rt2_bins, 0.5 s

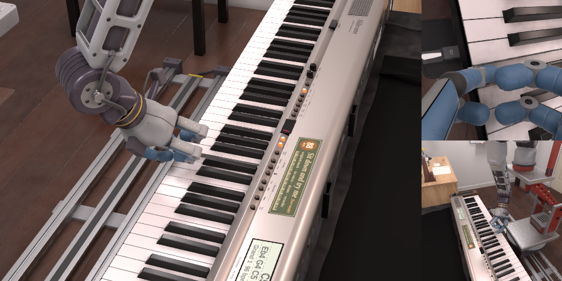R 512 292 93, 37 48 -79, 93 -18 33, 0, tips 0 1 147, 18 11 108, -18 11 108, -18 -11 108. Camera 885 -564 809, -29 75 -59, 94 34 -3

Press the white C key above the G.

0 129 127 168 128 128 128 255 128 128 128 128 128 128 128 128 128 128 128 128
